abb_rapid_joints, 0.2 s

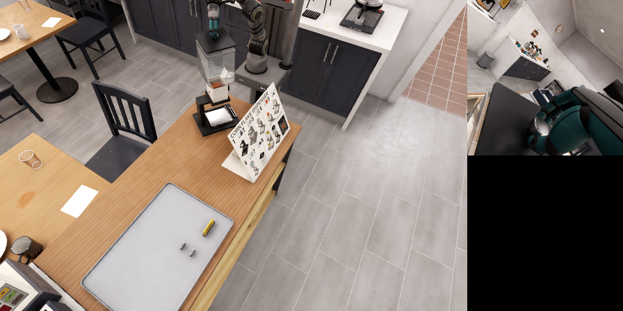R joints -5 16 -27 42 42 77 -33, 536 8 1395, 30 13 -95, 87 38 32, 23, tips 13 20 104, 20 55 105, 5 55 106. Torso joints 576. Base. Camera 1391 592 1991, -50 -28 -82, -51 86 2
MoveAbsJ [-4.9,15.9,-26.9,42.1,42.0,77.3,-33.4], vmax, fine, tool0;
g_MoveTo 22.7;
Set_thumb [12.5,19.6,104.2];
Set_index [19.6,55.1,105.1];
Set_middle [4.7,54.6,105.7];
Set_torso [575.8];
Set_base [0.0,0.0,0.0];

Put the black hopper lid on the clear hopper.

MoveAbsJ [-7.2,12.4,-26.5,49.3,40.4,72.9,-36.1], vmax, fine, tool0;
g_MoveTo 7.7;
Set_thumb [13.3,29.7,102.2];
Set_index [18.7,48.3,103.2];
Set_middle [5.3,49.4,103.4];
Set_base [0.0,-0.1,0.0];
